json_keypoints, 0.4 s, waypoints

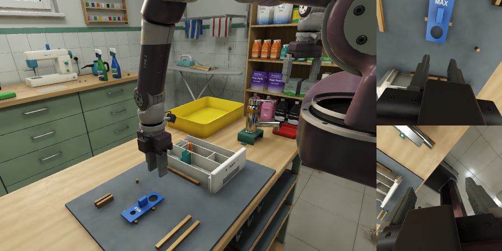R 267 -333 307, 1 0 -100, -65 -76 -1, 94. L 487 166 101, 0 -1 -100, 100 -1 0, 36. Base. Camera 59 506 473, 61 -69 -40, -76 -65 -3
{"right": {"points": [265.9, -333.5, 427.1, 304.3, -290.0, 307.5, 230.0, -376.5, 306.6]}, "left": {"points": [486.8, 166.5, 220.9, 514.4, 165.4, 100.8, 458.7, 165.7, 100.9]}, "base": [0.0, 0.0, 0.000]}

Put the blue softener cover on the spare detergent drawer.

{"right": {"points": [265.9, -332.9, 427.2, 304.3, -289.5, 307.6, 230.0, -376.0, 306.8]}, "left": {"points": [474.1, 238.6, 203.7, 501.3, 238.9, 83.5, 445.6, 238.7, 83.8]}, "base": [-0.1, 0.1, 0.000]}
